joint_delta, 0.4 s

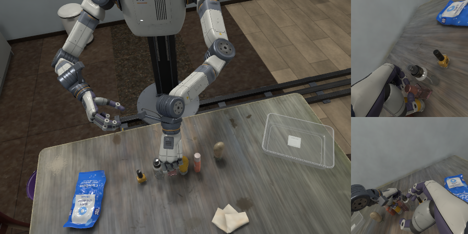R joints 41 37 -30 100 -111 47 -120, 640 -104 220, 9 90 -42, 100 -10 0, 51, tips 15 14 124, 23 80 125, 6 81 125, -10 40 66, -22 39 60. L joints 73 10 -67 53 40 -65 29, 760 70 86, 3 13 -99, -98 20 0, 9, tips 17 -29 106, 18 -63 108, 6 -43 74, -10 -40 66, -22 -39 59. Torso joints 577. Base. Camera 1157 131 888, -60 -5 -80, 0 100 -6

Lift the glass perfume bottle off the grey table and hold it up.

R500500500500500500500501t500500500i500500500m500500500r500500499l501500499 L500500500500500500500497t500498499i501505498m500500499r500500498l501500499 B500500500
